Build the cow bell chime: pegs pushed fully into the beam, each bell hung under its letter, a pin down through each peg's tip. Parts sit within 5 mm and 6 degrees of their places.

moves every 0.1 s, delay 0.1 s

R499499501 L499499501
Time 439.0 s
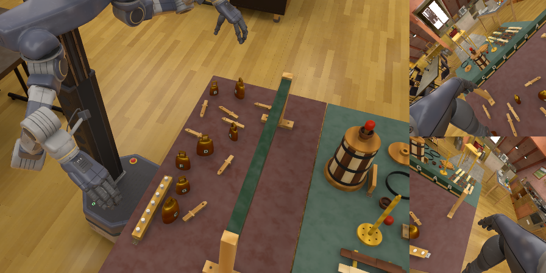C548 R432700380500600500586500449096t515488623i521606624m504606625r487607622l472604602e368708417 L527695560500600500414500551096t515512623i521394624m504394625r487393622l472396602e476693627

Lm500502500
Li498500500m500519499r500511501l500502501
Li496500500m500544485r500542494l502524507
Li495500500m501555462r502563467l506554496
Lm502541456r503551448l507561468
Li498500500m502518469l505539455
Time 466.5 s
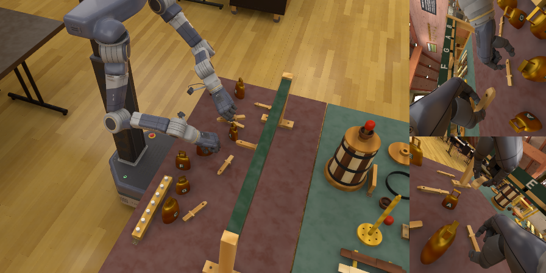C548 R510790490515599504597484520018t515524625i515570626m507544575r490540566l478539560e410765509 L533764511554584505493499600006t515468624i516440625m507455563r490457556l478458551e502745608

R501493505 L516477471499519500500
R502487509500501500500 L516478471500519500500
R506478516500504500500 L515479472500519500500
R509469521500507500500 L514479474499518500500
R507465525499509500500 L511483480499513500500
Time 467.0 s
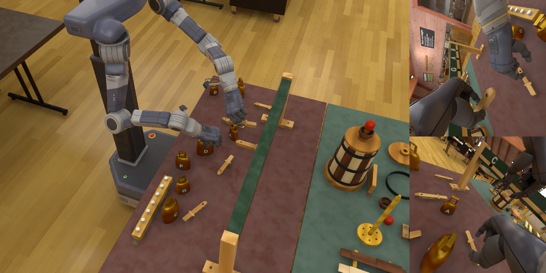C548 R513783494515599503597484516018t515524625i515570626m507544575r490540566l478539560e411765508 L541753496553584488524499597006t515468624i516440625m507455563r490457556l478458551e508733600

R503467526499509500500 L508488487499509500500
R500476522500507500500 L503494494
R499485515500505500500
R499493508
hold
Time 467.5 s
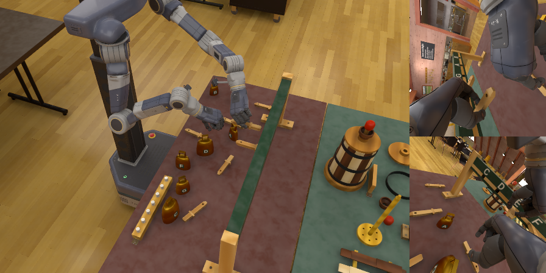C548 R514770505516599500599484504018t515524625i515570626m507544575r490540566l478539560e415764508 L544749490551584481535500594006t515468624i516440625m507455563r490457556l478458551e509725595

hold
hold
hold
R499499501
L500499503
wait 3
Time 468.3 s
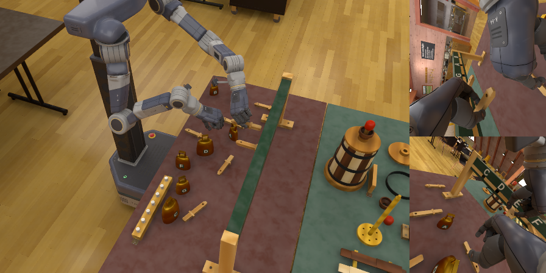C548 R514770505516599501599484504018t515524625i515570626m507544575r490540566l478539560e415764508 L544749490551584481535500594006t515468624i516440625m507455563r490457556l478458551e509726595

R508494498 L502500499
R515490495 L504501497499501500500
R515491494 L505501497
R512494496e510490484 L504500499
R512495497e509491486 L504498500499500499500
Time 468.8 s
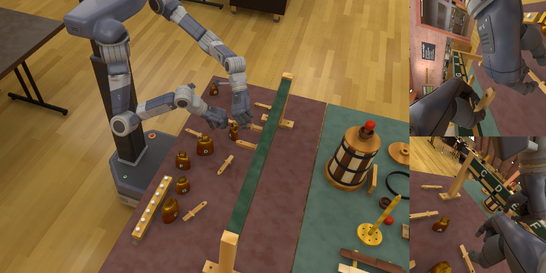C548 R520767502515599501599485504018t515524625i515570626m507544575r490540566l478539560e420760500 L546750489551584480536501593006t515468624i516440625m507455563r490457556l478458551e508724594

R512496497e510492488 L504498500
R512497497 L504499500
R510497496 L504499500
R506498498
hold
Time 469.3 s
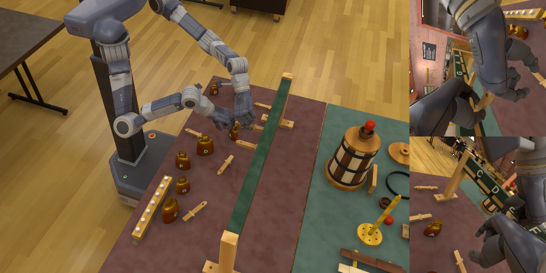C548 R526766500515599501599485504018t515524625i515570626m507544575r490540566l478539560e425757495 L548750488551583479536501593006t516468624i516440625m507455563r490457556l478458551e508723593

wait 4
R499500502
hold
R500500501
R500500501
hold
R502500500 L501500502
